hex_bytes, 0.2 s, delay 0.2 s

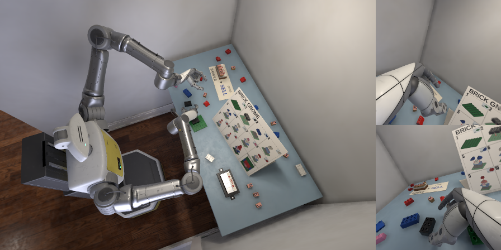R -48 1141 638, -14 61 78, 98 0 18, 43, tips 12 10 134, 17 92 136, 7 47 80, -11 43 72. L 39 892 642, 77 58 -25, -31 1 -95, 27, tips 14 -21 134, 16 -80 135, 7 -47 80, -11 -43 71. Base. Camera 1959, -5 91 41, 100 5 0

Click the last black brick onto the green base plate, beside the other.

8178028EF8008008009398008008007FE7EE8008008008008008008007FD7FB800800800800BF3800800800800800800800800800800800800800800800
